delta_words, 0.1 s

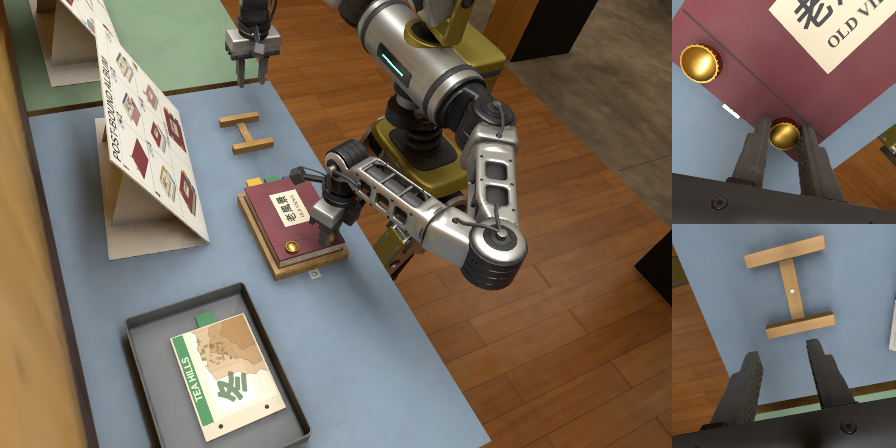R -73 764 1047, 0 100 0, -90 0 -44, 39. L 123 837 670, 0 100 0, 54 0 84, 24. Base. Camera 906, 12 76 64, 99 -16 0

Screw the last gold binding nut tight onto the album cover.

R right 0 tipaway 0 L right 0 open 12 B500500500
